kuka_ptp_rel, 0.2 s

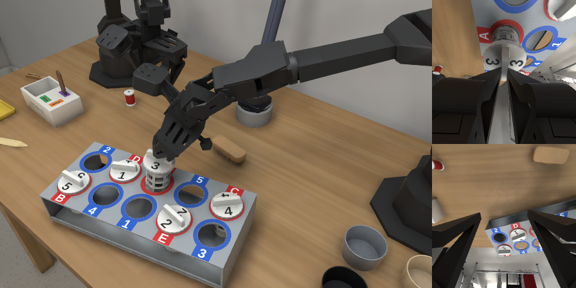R joints 63 17 70 -3 95 62, 266 -85 212, 3 -5 -100, -1 100 -5, 66. L joints 50 15 89 14 41 -28, 382 31 164, 25 -55 -80, 94 35 5, 7. Camera 707 420 623, -59 -46 -66, -62 79 0

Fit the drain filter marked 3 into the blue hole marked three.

L: PTP_REL {A1 -0.03, A2 -0.94, A3 0.69, A4 0.16, A5 -0.74, A6 -0.32}
L: GRIP(2.3)
